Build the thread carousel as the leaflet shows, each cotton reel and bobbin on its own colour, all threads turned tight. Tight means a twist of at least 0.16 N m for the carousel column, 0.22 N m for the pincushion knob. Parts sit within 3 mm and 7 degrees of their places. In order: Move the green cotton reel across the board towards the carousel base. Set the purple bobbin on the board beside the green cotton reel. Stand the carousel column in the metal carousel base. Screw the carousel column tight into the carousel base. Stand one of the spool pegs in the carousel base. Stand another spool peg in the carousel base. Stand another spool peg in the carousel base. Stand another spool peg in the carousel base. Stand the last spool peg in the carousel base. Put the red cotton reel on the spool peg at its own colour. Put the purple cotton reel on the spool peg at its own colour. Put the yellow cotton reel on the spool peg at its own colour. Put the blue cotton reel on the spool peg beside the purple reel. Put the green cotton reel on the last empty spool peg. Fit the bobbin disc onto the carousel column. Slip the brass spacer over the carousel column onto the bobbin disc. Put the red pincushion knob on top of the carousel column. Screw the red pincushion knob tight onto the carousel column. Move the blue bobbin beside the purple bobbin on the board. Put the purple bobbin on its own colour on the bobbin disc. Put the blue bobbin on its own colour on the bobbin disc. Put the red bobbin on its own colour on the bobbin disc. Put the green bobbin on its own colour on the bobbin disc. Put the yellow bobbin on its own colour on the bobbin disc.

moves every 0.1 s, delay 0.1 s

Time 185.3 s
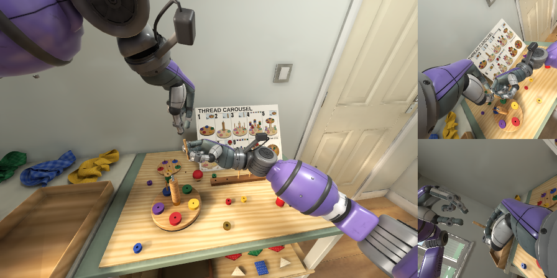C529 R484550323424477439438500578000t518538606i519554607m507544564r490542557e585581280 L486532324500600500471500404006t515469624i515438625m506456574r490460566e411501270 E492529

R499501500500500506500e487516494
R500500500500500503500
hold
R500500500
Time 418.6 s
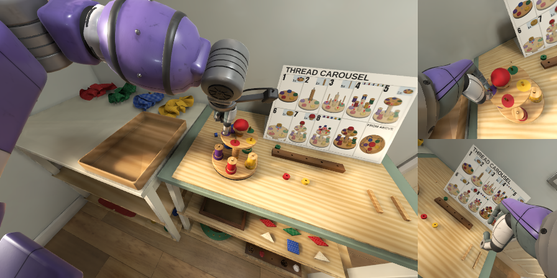C543 R616552299500600500518500598012t517528606i518566608m506543574r490540566e620536209 L513569333500600498491498400005t515467624i516438625m507456569r490459563e436505311 E520543

Li500494500m499500502
Lm499500502
Lt500501500m500500502
Lm500500502
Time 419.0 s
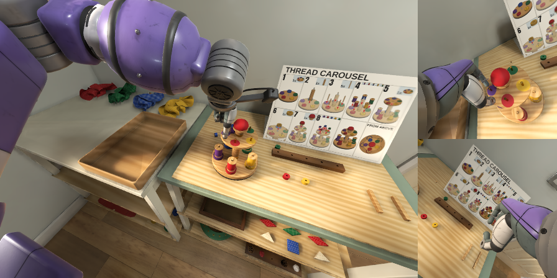C543 R616552299500600500518500598012t517528606i518566608m506543574r490540566e620536209 L513569333500600498491498400019t515477624i515430625m506456572r490460566e436505311 E520543

L499499500500500497500m500500502
L498498500500501492500
L497498500499502484500
L496497501498502477500
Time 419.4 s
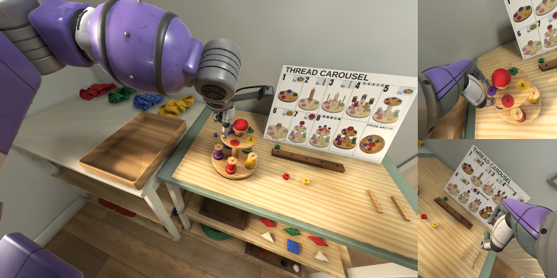C543 R616552299500600500518500598012t517528606i518566608m506543574r490540566e620536209 L513568333512599497489498401019t515477624i515430625m506456574r490460566e429507310 E520543

L495495501497503472500
L495495501496503471500e450525482
L494497503496503471500e454526479
Re500501500 L494500506496503471500e459529478
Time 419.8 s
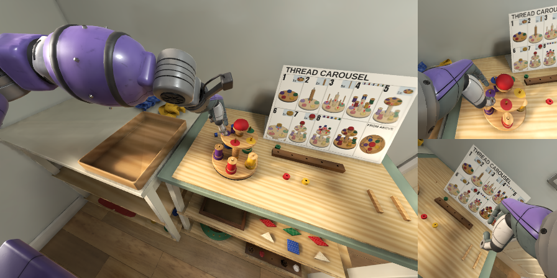C543 R616551299500600500518500598012t517528606i518566608m506543574r490540566e620536209 L512566334550586491485498401019t515477624i515430625m506456574r490460566e409518304 E520543

Re500500499 L493503508496503470500e465530478
L494505508496503470500
L495507505495503471500
L497508502495503472500
